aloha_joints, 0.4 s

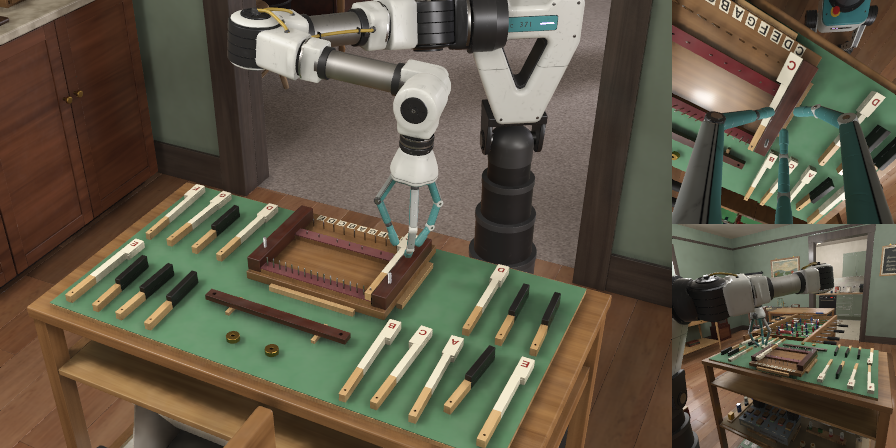R joints 111 68 -109 136 93 -88 8, 432 -288 102, -1 -6 -100, 53 85 -5, 34, tips 0 -24 199, 20 12 200, -21 11 200. Torso joints 344. Base. Camera 1845 -456 1072, -84 2 -54, 4 100 -3
[1.943, 1.192, -1.903, 2.366, 1.617, -1.529, 0.140, 0.20, 0.000, -0.024, 0.199, 0.020, 0.012, 0.200, -0.021, 0.011, 0.200, 0.344, 0.000, 0.000, 0.000]

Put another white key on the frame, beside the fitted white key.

[1.917, 0.929, -1.873, 2.252, 1.674, -1.459, 0.260, 0.20, 0.000, -0.024, 0.199, 0.020, 0.012, 0.200, -0.021, 0.012, 0.200, 0.344, 0.000, 0.000, 0.000]
